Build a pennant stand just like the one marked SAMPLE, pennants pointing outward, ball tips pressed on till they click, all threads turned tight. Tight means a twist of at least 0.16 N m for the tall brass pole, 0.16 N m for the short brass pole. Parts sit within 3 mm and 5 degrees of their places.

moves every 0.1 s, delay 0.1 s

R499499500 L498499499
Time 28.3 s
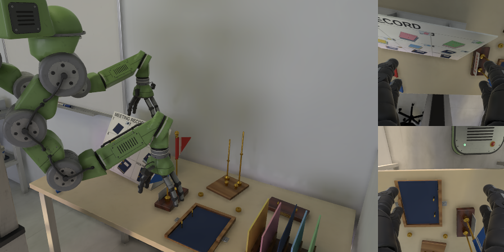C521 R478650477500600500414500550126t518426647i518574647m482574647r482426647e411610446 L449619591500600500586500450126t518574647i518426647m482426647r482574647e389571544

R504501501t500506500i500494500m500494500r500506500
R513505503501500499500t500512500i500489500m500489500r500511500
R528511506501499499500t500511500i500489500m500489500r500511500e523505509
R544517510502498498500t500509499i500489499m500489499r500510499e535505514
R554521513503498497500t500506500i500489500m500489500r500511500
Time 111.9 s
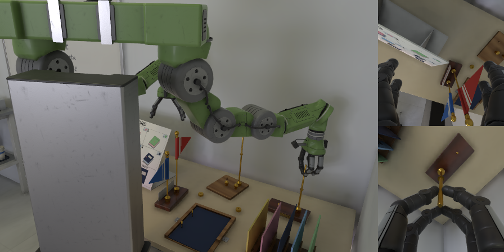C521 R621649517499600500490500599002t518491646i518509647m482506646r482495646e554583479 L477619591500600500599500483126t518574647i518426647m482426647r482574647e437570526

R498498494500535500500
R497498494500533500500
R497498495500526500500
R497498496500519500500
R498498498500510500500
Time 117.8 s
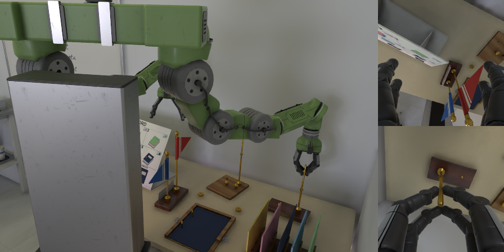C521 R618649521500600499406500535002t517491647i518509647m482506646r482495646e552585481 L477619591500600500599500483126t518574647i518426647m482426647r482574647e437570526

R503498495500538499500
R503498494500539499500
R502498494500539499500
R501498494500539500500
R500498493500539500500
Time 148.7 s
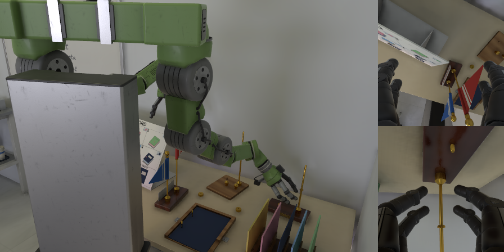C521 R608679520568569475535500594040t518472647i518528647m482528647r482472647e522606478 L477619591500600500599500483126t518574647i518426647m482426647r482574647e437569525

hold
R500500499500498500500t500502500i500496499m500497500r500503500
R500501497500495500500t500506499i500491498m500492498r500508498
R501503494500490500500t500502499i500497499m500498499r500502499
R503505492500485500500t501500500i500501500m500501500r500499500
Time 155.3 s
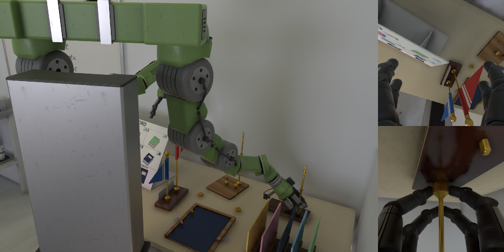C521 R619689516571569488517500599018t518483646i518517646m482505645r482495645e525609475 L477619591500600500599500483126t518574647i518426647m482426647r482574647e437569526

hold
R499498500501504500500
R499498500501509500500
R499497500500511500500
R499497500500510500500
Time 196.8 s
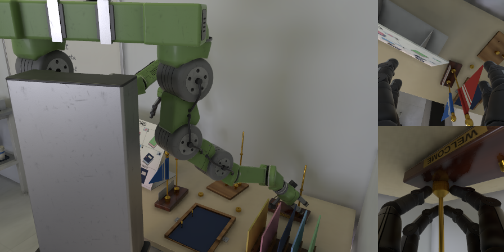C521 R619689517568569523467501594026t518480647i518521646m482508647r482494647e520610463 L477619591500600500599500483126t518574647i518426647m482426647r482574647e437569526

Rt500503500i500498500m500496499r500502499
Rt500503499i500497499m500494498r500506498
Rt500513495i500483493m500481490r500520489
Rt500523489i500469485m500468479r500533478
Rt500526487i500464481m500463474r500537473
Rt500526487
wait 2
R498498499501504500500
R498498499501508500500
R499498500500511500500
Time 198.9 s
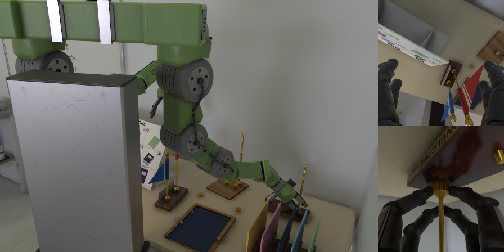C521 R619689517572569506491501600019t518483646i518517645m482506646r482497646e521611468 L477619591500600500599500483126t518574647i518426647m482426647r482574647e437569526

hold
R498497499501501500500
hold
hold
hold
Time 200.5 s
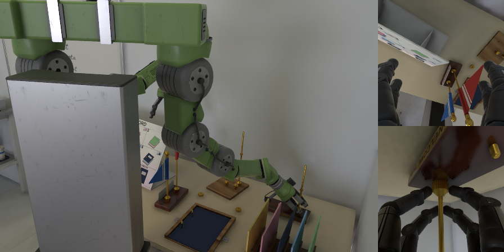C521 R619689517572569502497500600025t518479646i518520646m482509646r482494647e522611469 L477619591500600500599500483126t518574647i518426647m482426647r482574647e437569525

Rt500492500i500509501m500515500r500483500
Rt500496500i500506501m500513500r500484500
Rt501501500i500501501
Rt501504500i500498500
Ri500497500
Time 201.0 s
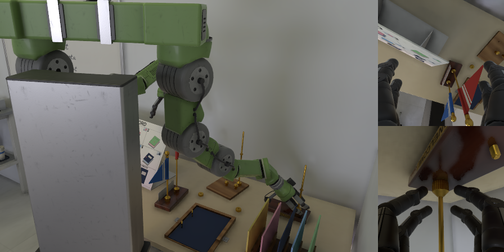C521 R619689517572569502497500600039t518473646i518528647m482524646r482476647e522611469 L477619591500600500599500483126t518574647i518426647m482426647r482574647e437569526

hold
Ri500498500
R499498499500497500500
R499498499500494500500
R499499499500488500500
R499499499500482500500
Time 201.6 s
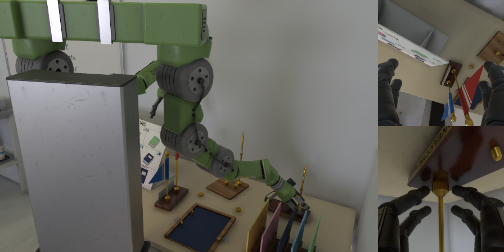C521 R619689517572569506491500600033t519476646i518525646m482524647r482475647e521611468 L477619591500600500599500483126t518574647i518426647m482426647r482574647e437569526

R499499499500481500500
R499498499500485499500
R499499499500490499500
hold
hold
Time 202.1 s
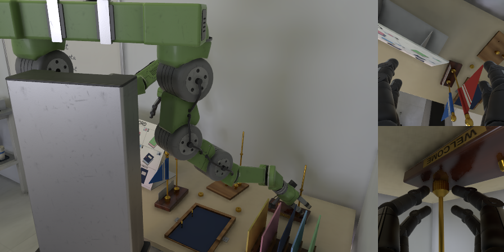C521 R619689517568569524467501594033t519476646i518524646m482524647r482475647e520610463 L477619591500600500599500483126t518574647i518426647m482426647r482574647e437569526

hold
hold
hold
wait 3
R500499499t500504500i500495500m500495500r500506500
hold
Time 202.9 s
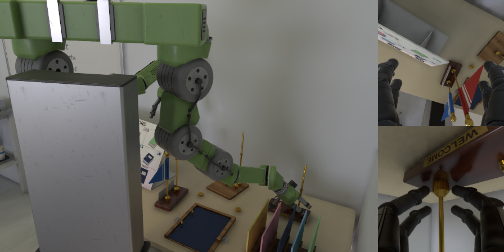C521 R619689517568569524467500594033t519476646i518524646m482524647r482475647e520610463 L477619591500600500599500483126t518574647i518426647m482426647r482574647e437569526

Rt500504500m500495500
R499499500t500504500i500495500m500495500r500506499
Rt500504501i500501500m500495500r500506500
Rt500499500i500501500m500495500
Ri500501500m500495500r500505500
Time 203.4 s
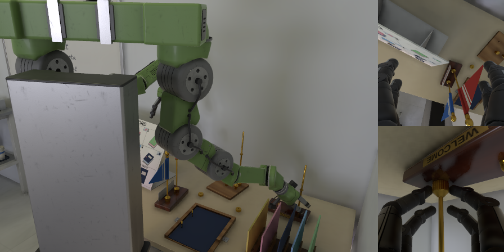C521 R619689517568569524467501594024t519481647i518521647m482516647r482485647e520610463 L477619591500600500599500483126t518574647i518426647m482426647r482574647e437569526

Rm500495500r500505500
Rm500495500r500505500
R498499499m500495500r500505500
Rm500495500r500505500
Rm500495500r500505500
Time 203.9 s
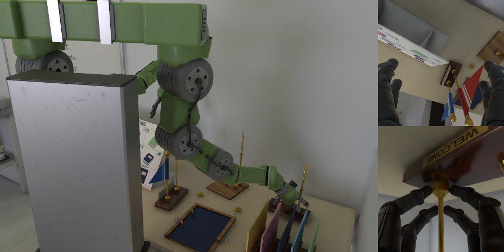C521 R619689517568569524467501594026t519479646i518521647m482509647r482491647e520610463 L477619591500600500599500483126t518574647i518426647m482426647r482574647e437569526

Rt500504499i500493498m500494497r500506497
Rt500515495i500478491m500480489r500520489
Rt500501501i500499500m500497500r500502500
Rt500508497i500487495m500486494r500514493
Rt500518492i500473488m500473484r500527484
Rt500526487i500463480m500464474r500537474
Rm500465475
Rm500465475
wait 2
R499498499500504500500
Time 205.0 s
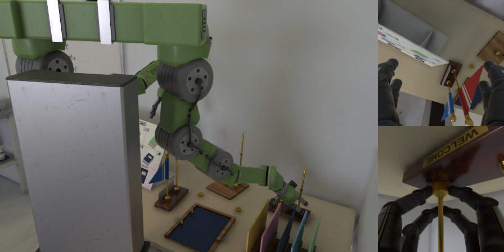C521 R619689517568569524466501594019t519482646i518517646m482505646r482496646e520610463 L477619591500600500599500483126t518574647i518426647m482426647r482574647e437569526

R499498499500509500500
R499498499500511500500
R499498499500511500500
R498498499500507500500
R498498499500503500500
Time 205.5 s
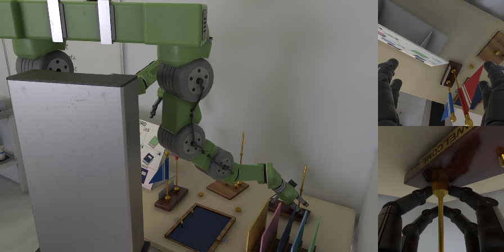C521 R620689517571569515479500598019t519482646i518517645m482505646r482496646e521611465 L477619591500600500599500483126t518574647i518426647m482426647r482574647e437569526

hold
hold
R497498498500503500500
R497498499500506500500
R498498499500508500500
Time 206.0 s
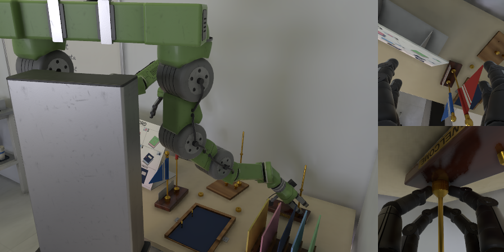C521 R620689517572569511484500599019t519482646i518517645m482505646r482496646e521611466 L477619591500600500599500483126t518574647i518426647m482426647r482574647e437569525

R498498499500507500500t500526487i500466482
R498498499500505500500
hold
hold
hold
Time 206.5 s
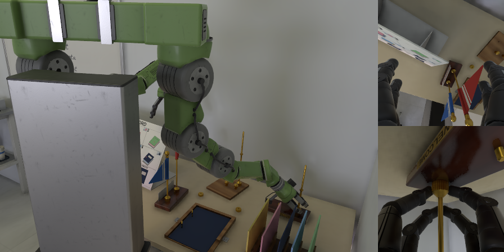C521 R620689517572569506492500600018t518482646i518517645m482505646r482496646e522611468 L477619591500600500599500483126t518574647i518426647m482426647r482574647e437569525

Rt500514495i500482493m500480490r500520490
Rt500499500i500499500m500499500r500501500
Ri500501500m500501500r500499500
Rt500499499i500501500m500501499r500499499
Rt500499499i500501500m500501499r500499499
Rt500498500i500502500m500502500r500498500
Rt500492500i500509500m500512500r500488500
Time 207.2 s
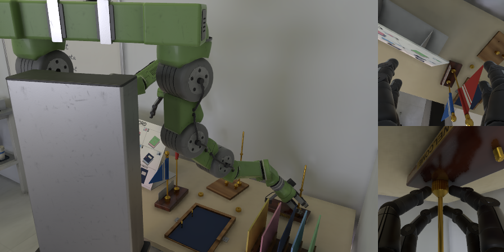C521 R619689517572569505492500600025t518479646i518519646m482508646r482493646e522611468 L477619591500600500599500483126t518574647i518426647m482426647r482574647e437569525

Rm500516500r500483500
Rt500496500i500506500
Rt500501500i500500501
Rt500503500i500498500
hold
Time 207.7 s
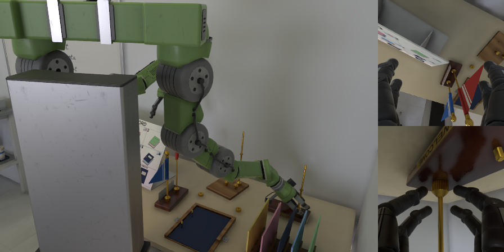C521 R620689517572569505492500600037t518474646i518526647m482524646r482476646e522611468 L477619591500600500599500483126t518574647i518426647m482426647r482574647e437569526

Ri500498500
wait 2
R498499499500496500500
R498499499500492501500
R499499499500487501500
R499498500500484500500
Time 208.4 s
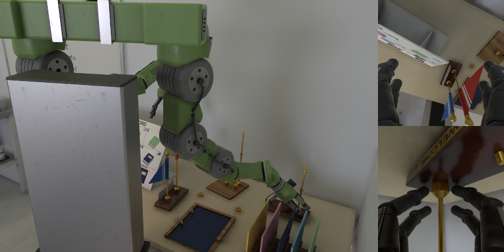C521 R619689517571570511485500599034t518475646i518524646m482524646r482476646e521611467 L477619591500600500599500483126t518574647i518426647m482426647r482574647e437569526

R499499499500485499500
R499499499501489499500
R499498499
R499498499500498500500
hold
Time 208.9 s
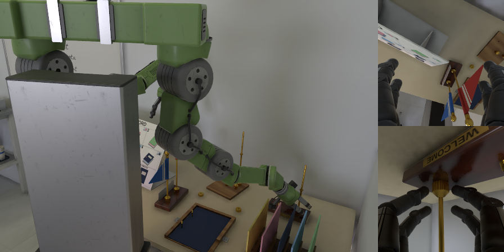C521 R619689517568569524467500594033t518475646i518524646m482524646r482476646e520610463 L477619591500600500599500483126t518574647i518426647m482426647r482574647e437569526

hold
R498499499t500501500i500498500m500498500r500502500
R496499498t500504500i500495500m500496500r500504500
Rr500504500
Rt500504500i500495500m500496500r500504500
Rt500504500i500495500m500496500r500504500
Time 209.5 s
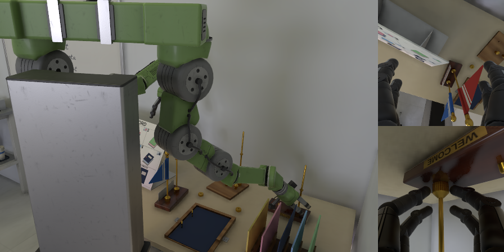C521 R619689517568569524466500594027t518478646i518521646m482521646r482479646e519610462 L477619591500600500599500483126t518574647i518426647m482426647r482574647e437569526

Ri500495500m500496500r500504500
Rt500499501i500501500m500496501r500504501
Rm500496500r500504500
Ri500501499m500495500r500505500
Rm500494500r500506500
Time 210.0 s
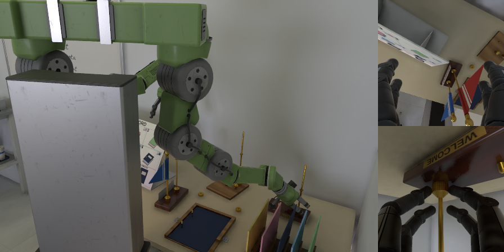C521 R619689517568569524466500594025t518479647i518520647m482516647r482484647e519610462 L477619591500600500599500483126t518574647i518426647m482426647r482574647e437569526

Rm500495500r500505500
Rm500495500r500505500
Rm500495500r500506500
Rm500495500r500505500
Rt500506498i500494498m500494497r500506497
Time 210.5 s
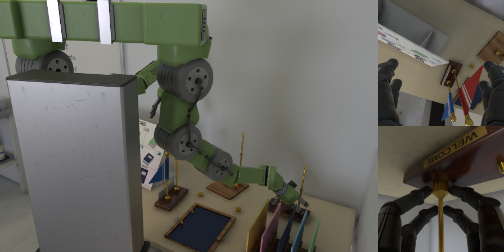C521 R619689517568569524466500594025t518479647i518520646m482509647r482491647e519610462 L477619591500600500599500483126t518574647i518426647m482426647r482574647e437569526

Rt500517494i500479492m500480489r500520489
Rt500525488i500467483m500469479r500531479
R499498499500501500500t500527487i500464480m500466476r500534476
R499498500500505500500
R499498500500509500500m500467477
R499498500500510500500
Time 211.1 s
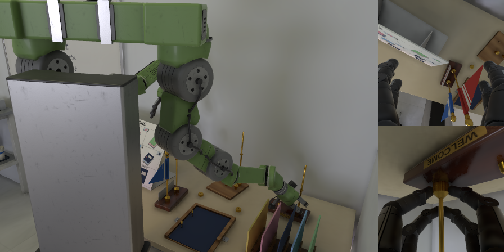C521 R619689517568569522469500595019t518483646i518517645m482505645r482495645e519611463 L477619591500600500599500483126t518574647i518426647m482426647r482574647e437569526

R499498499500510499500t501526487
R499497499500507499500
hold
R500498499501501500500
hold
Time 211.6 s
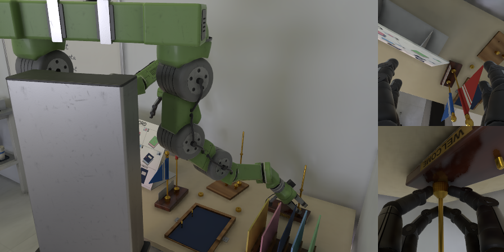C521 R618689517571569513481501598018t518483646i518517645m482505645r482495645e520611465 L477619591500600500599500483126t518574647i518426647m482426647r482574647e437569526

hold
R500498500500504500500
R500498500500507500500
R500498500500509500500
R500498500500508500500
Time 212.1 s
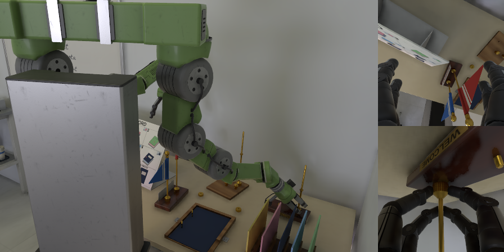C521 R618689517571569510486500599018t518483646i518517645m482505645r482495645e520611466 L477619591500600500599500483126t518574647i518426647m482426647r482574647e437569526

R501498500500505500500
hold
R501497499501501499500i500466483
hold
hold
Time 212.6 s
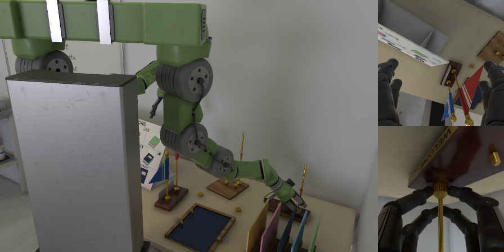C521 R618689517572570505493500600018t518483646i518516645m482505645r482495645e521611468 L477619591500600500599500483126t518574647i518426647m482426647r482574647e437569525

R499499499500500500500
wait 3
R499499499500500500500
hold
Rm500468477r500532477
Rm500469477r500531477
Rt500525487i500468483m500471478r500530478
Rt500512495i500483494m500486492r500514492
Rt500499500i500499500m500503500r500497500
Ri500501500m500505501r500495501
Rt500499500i500501500m500505501r500494501
Rt500499499i500502499m500505500r500495500
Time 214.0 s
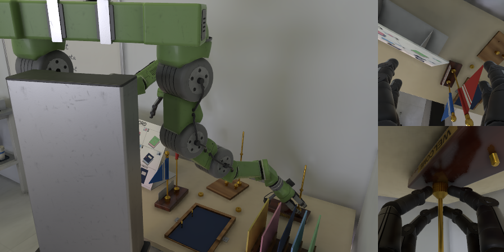C521 R618689517572570505493500600021t518480646i518518646m482507645r482493645e521611468 L477619591500600500599500483126t518574647i518426647m482426647r482574647e437569526

Rt500497500i500503500m500504500r500496500
Rt500492500i500509501m500513501r500488501
Rt500493500i500510501m500514501r500486501
Rt500497500i500506501m500512501
Rt500502500i500501500
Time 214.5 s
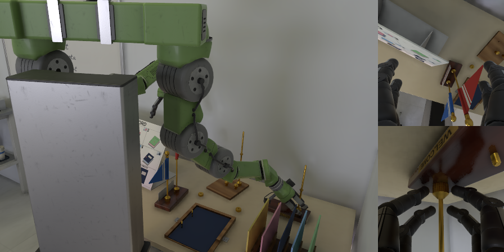C521 R618689517572570505493500600036t518474646i518525646m482520646r482481646e521611468 L477619591500600500599500483126t518574647i518426647m482426647r482574647e437569526

Ri500497500
hold
hold
Rm500499500
R500498499500498500500r500501500
R502497499500496499500
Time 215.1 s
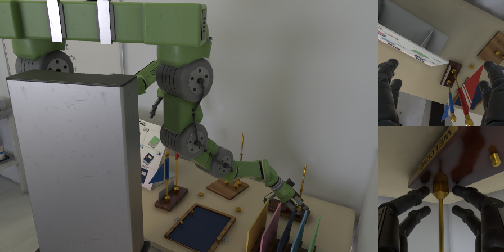C521 R618689517572570505493500600033t518476646i518525646m482525646r482474646e521611468 L477619591500600500599500483126t518574647i518426647m482426647r482574647e437569526

R502497499500492499500
R501498499500489500500
R500498499500487500500
R500498499500487500500
R500498500501490500500
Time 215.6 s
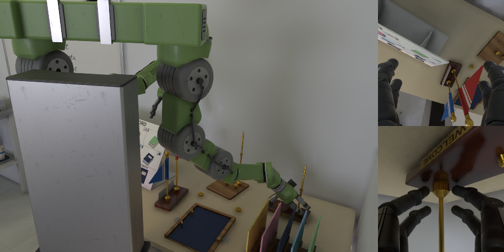C521 R619689517570569515478501598033t518476646i518525646m482525646r482475646e520611465 L477619591500600500599500483126t518574647i518426647m482426647r482574647e437569526

R501498499501493500500
R500499499500496500500
hold
hold
hold
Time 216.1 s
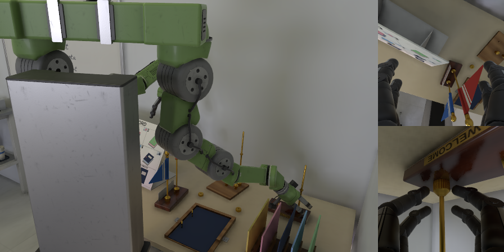C521 R620689517568569523467501594033t518476646i518525646m482525646r482475646e520610463 L477619591500600500599500483126t518574647i518426647m482426647r482574647e437569526

R497499499t500502500i500498500m500498500r500502500
Rt500504500i500496500m500496500r500504500
R497499500m500496500r500504500
Rt500504500i500496500m500496500r500504500
Rt500504500i500496500m500496500r500504500
Rm500496500r500504500
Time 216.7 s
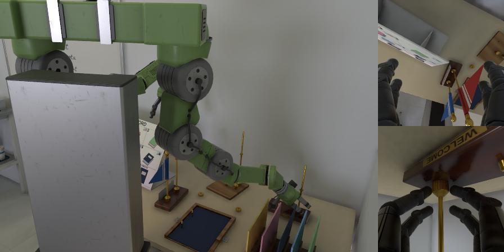C521 R619689517568569523467501594025t518480646i518521646m482521646r482479646e520610463 L477619591500600500599500483126t518574647i518426647m482426647r482574647e437569526

Rt500499500i500496500m500496500r500504500
Ri500501500m500496500r500504500
Rm500496500r500504500
Rm500496500r500504500
Rm500496500r500504500
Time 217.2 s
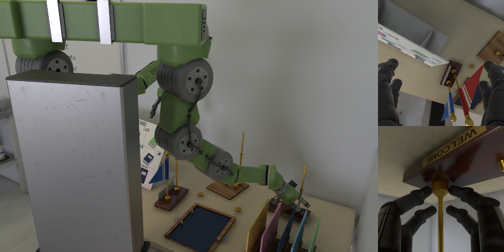C521 R619689517568569523467501594025t518479646i518520646m482515646r482485646e520610463 L477619591500600500599500483126t518574647i518426647m482426647r482574647e437569526

Rm500496500r500504500
Rm500496500r500504500
Rm500496500r500504500
Rm500496500r500504500
Rm500495500r500505500
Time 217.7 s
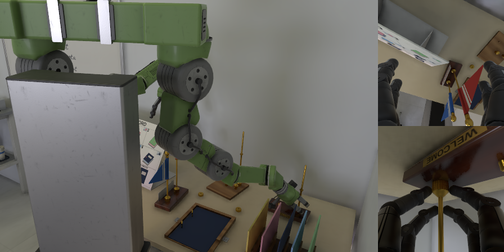C521 R619689517568569523467500594025t518479646i518520646m482509646r482490646e520610463 L477619591500600500599500483126t518574647i518426647m482426647r482574647e437569526

Rm500499500r500501500
Rt500511497i500485495m500486493r500514493
Rt500502500i500498500m500497500r500503500
Rt500502500i500497500m500496499r500504499
Rt500512496i500483494m500482491r500518491
Rt500522490i500469485m500469480r500531480
Rt500526487i500464480m500465475r500535475
Rt500527487i500464480m500464475r500536475
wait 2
R499498499500502500500t501526487
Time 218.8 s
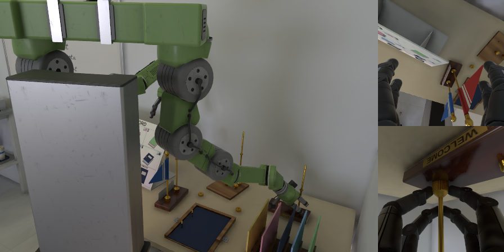C521 R619689517568569523467501594019t518483646i518517646m482505646r482495646e520610463 L477619591500600500599500483126t518574647i518426647m482426647r482574647e437569526

R499498499500504500500
R499498499500507499500
R499498499500509499500
R499498499500510500500
R499498499500511500500
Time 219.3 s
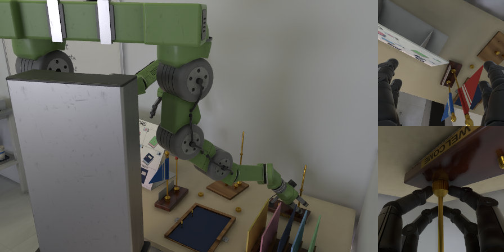C521 R619689517570569516477501597019t518483646i518517646m482505646r482495646e520611464 L477619591500600500599500483126t518574647i518426647m482426647r482574647e437569526

R499498499500511500500
R499498499500510500500
R498498499501510500500
R497498499500510500500
R497498499500508500500
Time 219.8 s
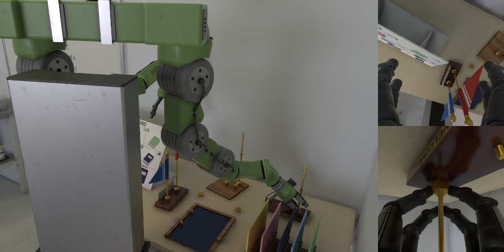C521 R620689517572569504494500600018t518483646i518517646m482505646r482495646e522611468 L477619591500600500599500483126t518574647i518426647m482426647r482574647e437569525

R497498500500506500500
R497498500
hold
hold
R498498499500500500500
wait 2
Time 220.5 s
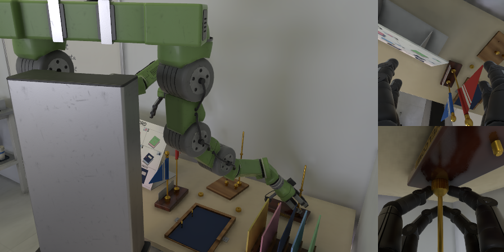C521 R620689516573569499501501600018t518482646i518516645m482505646r482495646e523611470 L477619591500600500599500483126t518574647i518426647m482426647r482574647e437569525

hold
Rt500522490i500472486m500470481r500530481
Rt500509497i500489496m500488494r500512494
Rt500499500i500500501m500501500r500499500
Rt500499500i500501500m500502500r500498500
Rt500499500i500501500m500503500r500497500
R499499499t500499499i500502499m500503499r500497499
Rt500496500i500505500m500506500r500494500
Rt500491499i500509500m500515500r500485500
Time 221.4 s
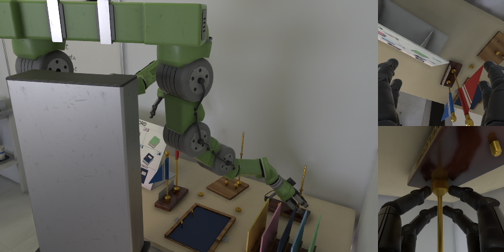C521 R620689517573569499501501600024t518479647i518519646m482509646r482491646e523611470 L477619591500600500599500483126t518574647i518426647m482426647r482574647e437569526

Rt500493500i500508501m500515501r500485501
Rt500497500i500504501
Rt500502500i500499500
Rt500504500i500498500
hold
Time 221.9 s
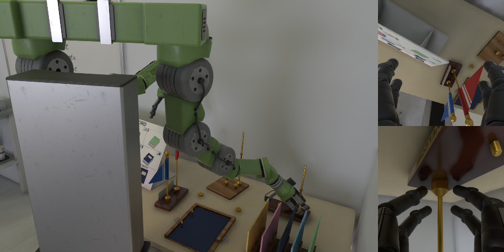C521 R620689516573569499501501600037t518473646i518526646m482524647r482476647e523611470 L477619591500600500599500483126t518574647i518426647m482426647r482574647e437569525

hold
hold
R498499500500497500500
R497499500500494501500
R496499499500489501500
R497499499501485500500
